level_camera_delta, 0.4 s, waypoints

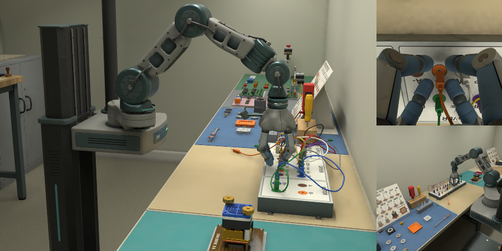R 267 448 1370, 3 100 -1, 84 -2 55, 29, tips 0 -24 157, 24 0 157, 0 25 157, -25 0 157. Base. Camera 525, 0 24 97, 100 -1 0

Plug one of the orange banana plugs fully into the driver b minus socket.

R512488498500500503502t500500500i500500500m500501500r500500500 B500500500
